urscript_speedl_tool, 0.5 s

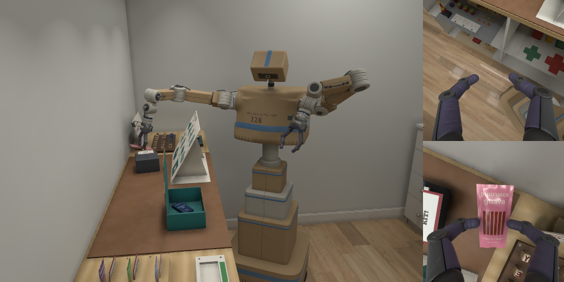R -424 619 1860, -28 95 -13, -44 0 90, 44, tips 0 -31 130, 0 30 131. L 345 525 1517, -46 82 -35, -60 0 80, 55, tips 0 36 146, 0 -35 147. Base. Camera 693, -1 30 95, 100 3 0

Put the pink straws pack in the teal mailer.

speedl(in_tool([0.020, -0.112, -0.128, 0.13, 0.27, -0.29]), a=5) # right
rq_move(197) # right
set_thumb([0.000, 0.000, 0.000]) # right
set_index([0.000, 0.000, 0.000]) # right
speedl(in_tool([0.000, 0.000, 0.000, 0.00, 0.00, 0.00]), a=5) # left
rq_move(144) # left
set_thumb([0.000, 0.000, 0.000]) # left
set_index([0.000, 0.000, 0.000]) # left
set_base([0.000, 0.000, 0.000])
